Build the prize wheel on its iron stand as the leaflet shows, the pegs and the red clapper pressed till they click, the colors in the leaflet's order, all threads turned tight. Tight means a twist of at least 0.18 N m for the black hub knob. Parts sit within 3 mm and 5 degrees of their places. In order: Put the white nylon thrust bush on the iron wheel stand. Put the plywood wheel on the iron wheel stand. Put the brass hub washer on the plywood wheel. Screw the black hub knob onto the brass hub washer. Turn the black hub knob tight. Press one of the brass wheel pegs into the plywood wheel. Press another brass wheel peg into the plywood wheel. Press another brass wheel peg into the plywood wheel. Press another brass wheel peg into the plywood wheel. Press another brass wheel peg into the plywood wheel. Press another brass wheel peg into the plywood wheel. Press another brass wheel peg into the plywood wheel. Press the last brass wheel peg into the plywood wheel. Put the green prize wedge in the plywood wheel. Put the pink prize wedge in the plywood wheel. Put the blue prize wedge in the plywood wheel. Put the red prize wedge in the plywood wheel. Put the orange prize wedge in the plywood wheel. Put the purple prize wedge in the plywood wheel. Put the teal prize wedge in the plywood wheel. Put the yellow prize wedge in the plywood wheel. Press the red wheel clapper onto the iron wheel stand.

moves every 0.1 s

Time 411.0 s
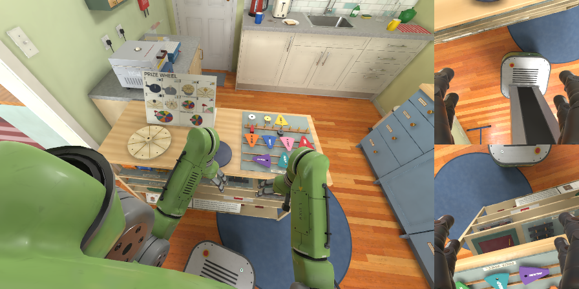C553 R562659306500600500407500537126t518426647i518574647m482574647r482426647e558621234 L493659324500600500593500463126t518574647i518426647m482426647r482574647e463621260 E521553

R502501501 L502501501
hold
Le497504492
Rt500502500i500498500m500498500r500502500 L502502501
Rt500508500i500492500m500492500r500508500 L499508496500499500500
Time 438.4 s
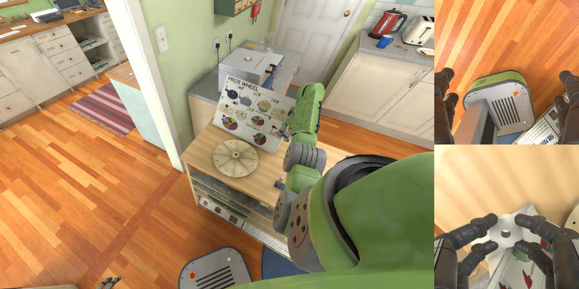C552 R592663389499600500409499458019t520482645i518518645m482517645r482481646e565607317 L390736228500600500496500600126t518574647i518426647m482426647r482574647e462647227 E480552

B502505502
B502504502
B503505502
B503505502
B502504502
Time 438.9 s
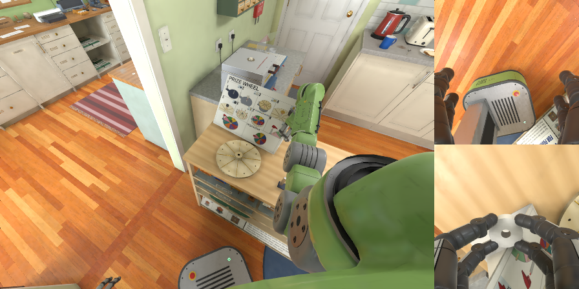C552 R592663389499600500409499458019t520482645i518518645m482517645r482481646e565607317 L390736228500600500496500600126t518574647i518426647m482426647r482574647e462647227 E480552

B501503501
B501503501
B501503501
hold
hold
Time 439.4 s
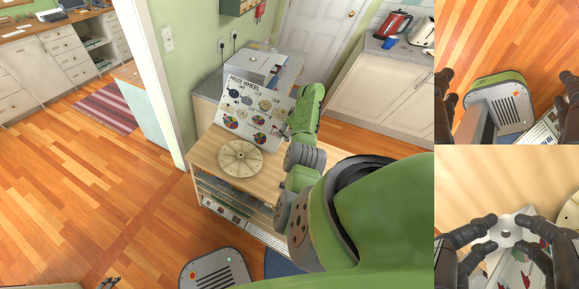C552 R592663389499600500409499458019t520482645i518518645m482517645r482481646e565607317 L390736228500600500496500600126t518574647i518426647m482426647r482574647e463647227 E480552

hold
hold
R502499489500504500500
R505499478500508500500
R509499464500515500500
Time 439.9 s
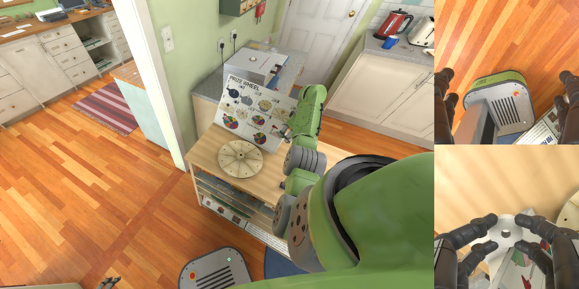C552 R592663386499600500408499461019t520482645i518518645m482517645r482481646e565609313 L390736228500600500496500600126t518574647i518426647m482426647r482574647e463647227 E480552

R511498455500521500500
R512499449500524500500
R513500448499525500500
R513500448499526500500
R513500448499526500500
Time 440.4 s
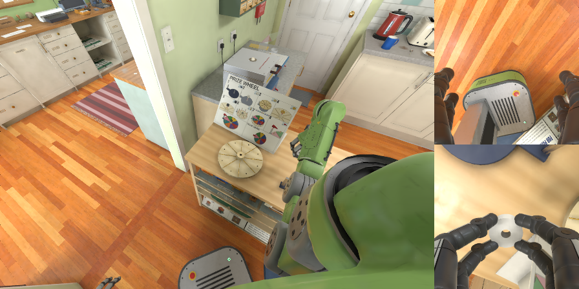C552 R599663360500600501400500504019t520482645i518518645m482517645r482481646e562617294 L390736228500600500496500600126t518574647i518426647m482426647r482574647e463647227 E480552

R513500448499526500500
R513500448498525500500
R513500447499525501500
R513500448499524501500
R513502450499519500500
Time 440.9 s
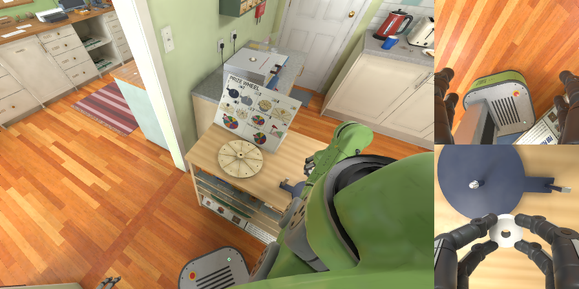C552 R606663334500600502412499547019t520482645i518518645m482517645r482481646e557622277 L390736228500600500496500600126t518574647i518426647m482426647r482574647e463647227 E480552

R512503454498512500500
R509507465498506500500e491500484
R506508478
R503506489
hold
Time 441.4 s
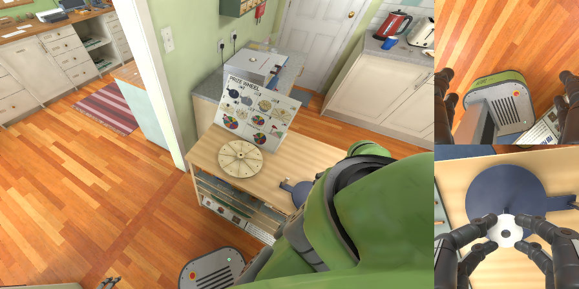C552 R610666318500600500418500557019t520482645i518518645m482517645r482481646e554623270 L390736228500600500496500600126t518574647i518426647m482426647r482574647e463647228 E480552

hold
hold
hold
hold
R498499499
hold
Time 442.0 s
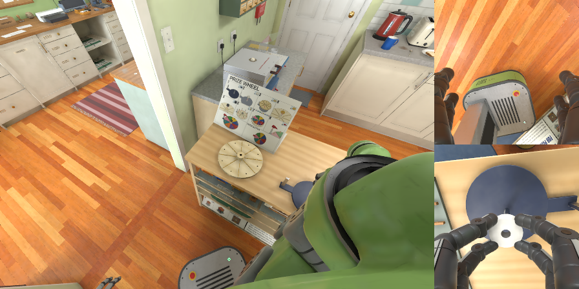C552 R610666318500600500418500557019t520482645i518518645m482517645r482481646e554623270 L390736228500600500496500600126t518574647i518426647m482426647r482574647e463647227 E480552

R499499499
hold
hold
R500504500
R500508500499500500500
R500512500
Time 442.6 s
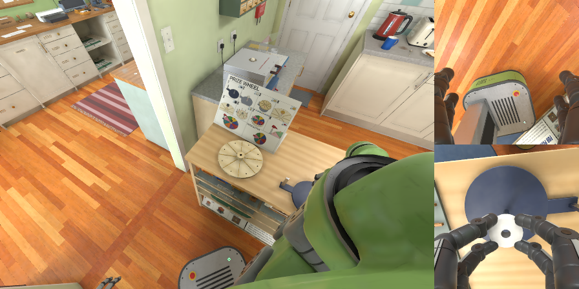C552 R610668318500600499418501557019t520482645i518518645m482517645r482481646e553624270 L390736228500600500496500600126t518574647i518426647m482426647r482574647e463647228 E480552

R500514500499500499500
R500513500
R500510499
R499508499
R500506499
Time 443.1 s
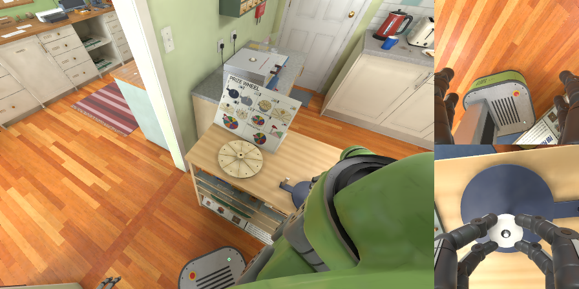C552 R610674318501600498418502557019t520482645i518518645m482517645r482481646e553627269 L390736228500600500496500600126t518574647i518426647m482426647r482574647e462647227 E480552

hold
R500501499
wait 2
R500501500
R501500501
R500500501
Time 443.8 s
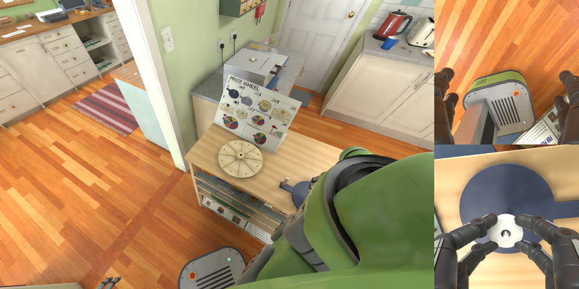C552 R610674318501600499418502557019t520482645i518518645m482517645r482481646e553627270 L390736228500600500496500600126t518574647i518426647m482426647r482574647e463647228 E480552

hold
R499500500
R498500499
R498500498
R498500498
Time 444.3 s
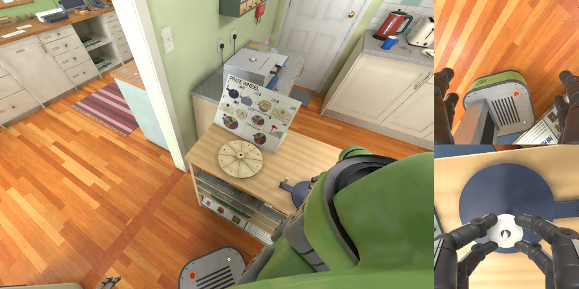C552 R610674318501600499418502557019t520482645i518518645m482517645r482481646e553627269 L390736228500600500496500600126t518574647i518426647m482426647r482574647e462647227 E480552

R499500497
hold
hold
R501500498
hold
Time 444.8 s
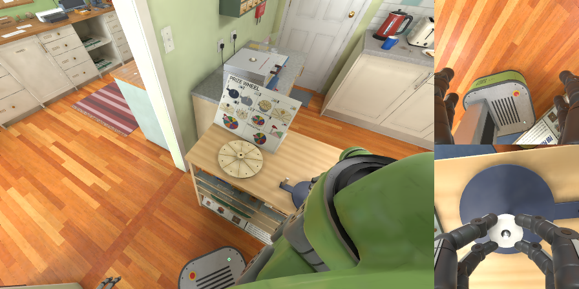C552 R610674318501600499418502557019t520482645i518518645m482517645r482481646e553627269 L390736228500600500496500600126t518574647i518426647m482426647r482574647e463647227 E480552

R501500499
R501500500
hold
R501500501
R500500501
R499501500
hold
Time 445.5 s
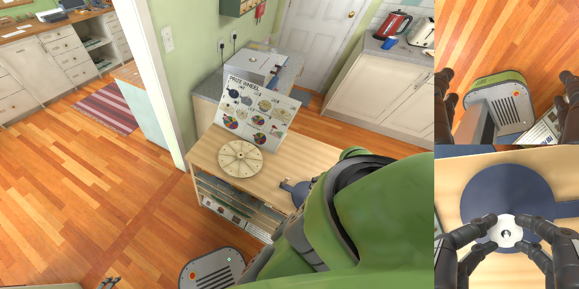C552 R610674318501600499418502557019t520482645i518518645m482517645r482481646e553627269 L390736228500600500496500600126t518574647i518426647m482426647r482574647e463647228 E480552

R499501499
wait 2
R500501500
R501500501
R500500501
R499500501
R498500500
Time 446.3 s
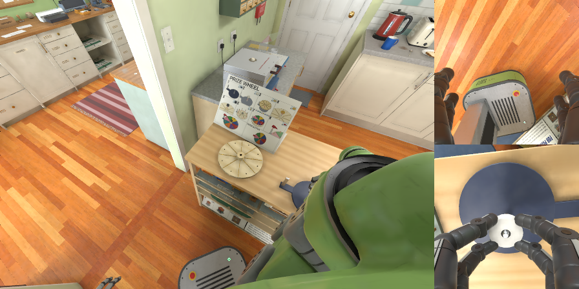C552 R610674319501600498418502557019t520482645i518518645m482517645r482481646e553627270 L390736228500600500496500600126t518574647i518426647m482426647r482574647e462647227 E480552

R498500499
R498500498
R497500498
R498500497
hold
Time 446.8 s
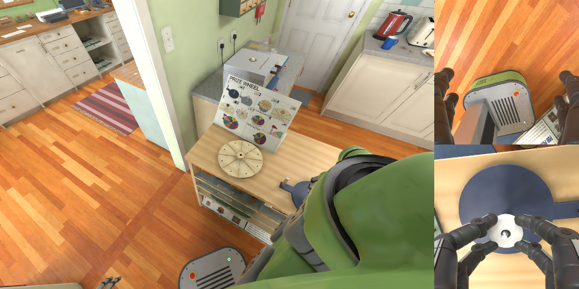C552 R609674318501600499418502557019t520482645i518518645m482517645r482481646e552628269 L390736228500600500496500600126t518574647i518426647m482426647r482574647e462647227 E480552

R501500497
R501500497
R502500498
hold
R502500500
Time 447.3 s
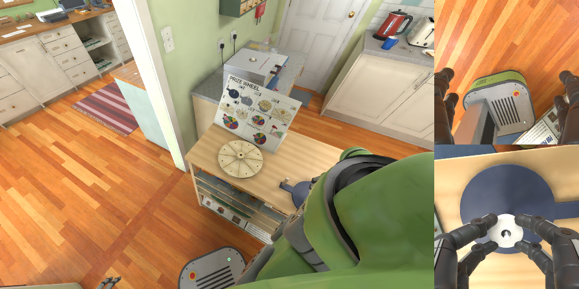C552 R610674318501600499418502557019t520482645i518518645m482517645r482481646e553627269 L390736228500600500496500600126t518574647i518426647m482426647r482574647e463647227 E480552

hold
R501500501
R499500501t498512495i501481492m501482493r501521491
hold
R498501499
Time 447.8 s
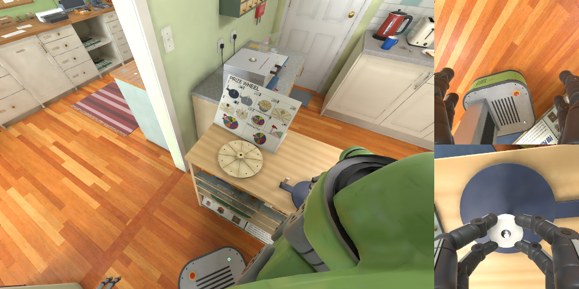C552 R610674318501600498418502557019t520482645i518518645m482517645r482481646e553627270 L390736228500600500496500600126t518574647i518426647m482426647r482574647e462647228 E480552

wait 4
R500500500
hold
hold
R499500500
hold
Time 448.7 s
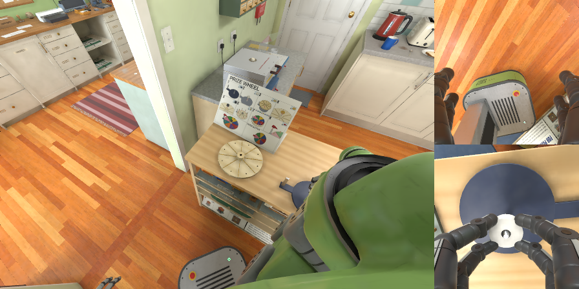C552 R610674318501600498418502557019t519482645i518518645m482517645r482481645e553628269 L390736228500600500496500600126t518574647i518426647m482426647r482574647e463647228 E480552

R499500499
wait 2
R500500499
R500500498
hold
R501500499
hold
R501500500
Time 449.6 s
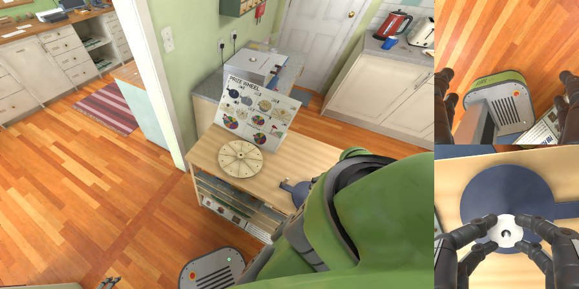C552 R610674318501600498418502557019t519482645i518518645m482517645r482481645e553628269 L390736228500600500496500600126t518574647i518426647m482426647r482574647e463647227 E480552

hold
hold
R500500501
R499501500
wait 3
R500501500
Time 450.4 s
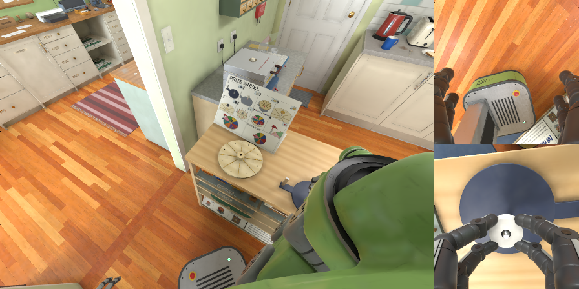C552 R610674318501600499418502557019t519482645i518518645m482517645r482481645e553628269 L390736228500600500496500600126t518574647i518426647m482426647r482574647e463647228 E480552

R501500501
R500500501
hold
R498500500
hold
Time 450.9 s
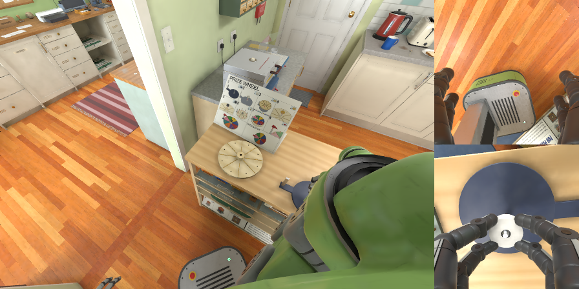C552 R610675318501600498418502557019t519482645i518517645m482517645r482481645e553628269 L390736228500600500496500600126t518574647i518426647m482426647r482574647e462647227 E480552

R498499498
hold
R498500497
hold
R500500498
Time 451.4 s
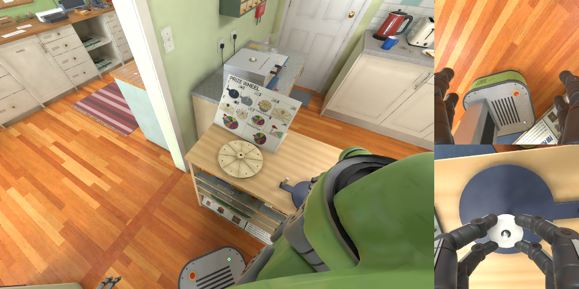C552 R610674318501600499418502557019t519482645i518518645m482517645r482481645e553628269 L390736228500600500496500600126t518574647i518426647m482426647r482574647e463647227 E480552

R501500498
hold
R502500499
hold
R501500501
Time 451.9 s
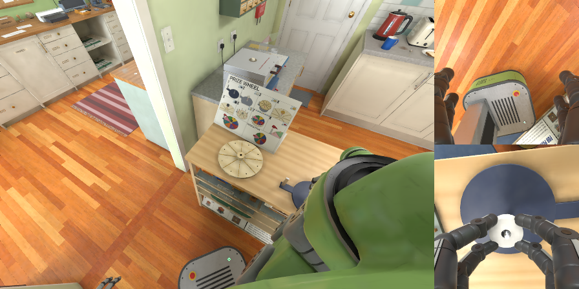C552 R610674318501600498418502557019t519482645i518518645m482517645r482481645e553628269 L390736228500600500496500600126t518574647i518426647m482426647r482574647e463647227 E480552

hold
R500500501
R499501500
hold
R498501499
hold
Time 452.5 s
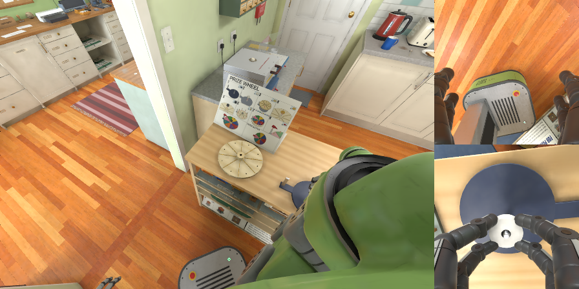C552 R610674318501600499418502557019t519482645i518518645m482517645r482481645e553628269 L390736228500600500496500600126t518574647i518426647m482426647r482574647e463647228 E480552

hold
hold
R500500499
R500499500
R500498500
R500498501
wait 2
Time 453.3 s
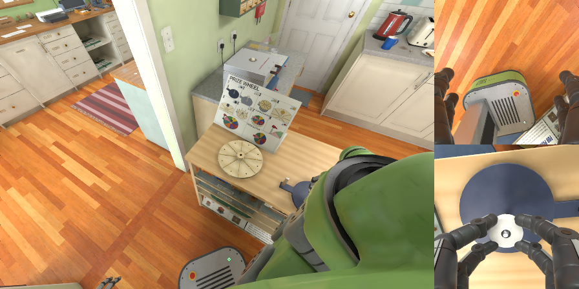C552 R610674318501600498418502557019t519482645i518518645m482517645r482481645e553627269 L390736228500600500496500600126t518574647i518426647m482426647r482574647e463647227 E480552

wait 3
R501501499
R500502499
R500503500
R500503500
hold
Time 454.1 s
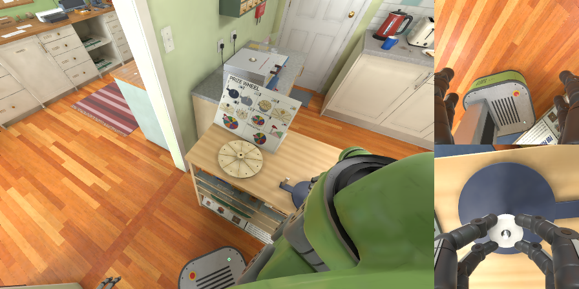C552 R610675318501600498418502557019t519482645i518518645m482517645r482481645e553628270 L390736228500600500496500600126t518574647i518426647m482426647r482574647e463647227 E480552

R500500499
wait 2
R500506500
R500513500
R500517500
R500517499
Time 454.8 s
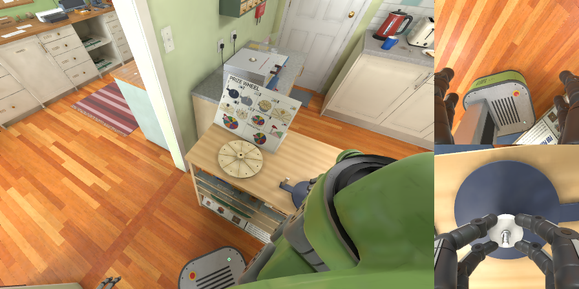C552 R610680319501600498418502557019t519482645i518518645m482517645r482481645e553630269 L390736228500600500496500600126t518574647i518426647m482426647r482574647e463647227 E480552

R499515499
R499513499
R499511499
R500508499
R500504499
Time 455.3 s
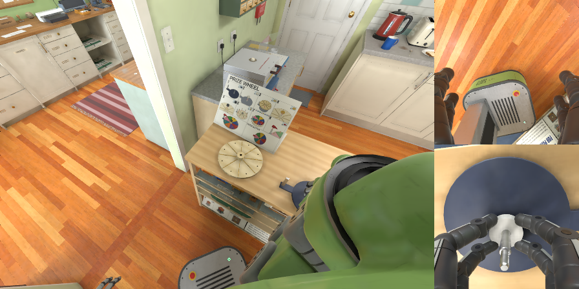C552 R610687318501600498418502557019t519482645i518518645m482517645r482481645e552633269 L390736228500600500496500600126t518574647i518426647m482426647r482574647e462647227 E480552

hold
hold
Rt500506498i500490497m500490497r500511497
Rt500499500i500499500m500499500r500501500
Ri500501500m500501500r500499500
